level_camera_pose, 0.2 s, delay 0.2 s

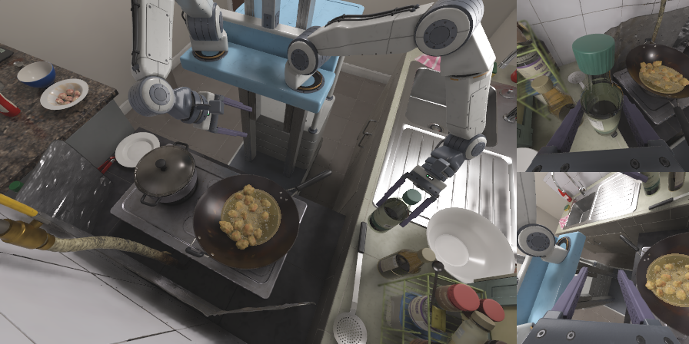R -39 471 434, 67 65 35, -21 62 -76, 56. L 361 616 234, -63 56 -54, -65 0 76, 64. Camera 1674, 0 86 51, 100 1 0
R490618358567565535479562424056 L590654308437556446435500576064

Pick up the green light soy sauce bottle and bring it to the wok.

R501619353542583536461553425056 L563655319431556454444500583054
